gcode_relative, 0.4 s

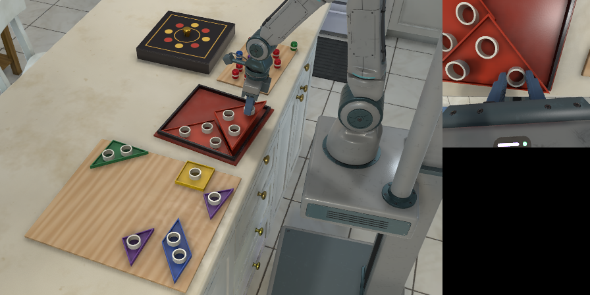R 372 -49 66, 12 0 -99, -2 -100 -1, 32. Base. Camera 142 1175 1096, 18 -70 -69, -97 -25 0

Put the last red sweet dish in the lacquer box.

G91 G1 X-2.3 Y-2.8 Z-7.3 A0.0 B0.0 C0.0 S22.5
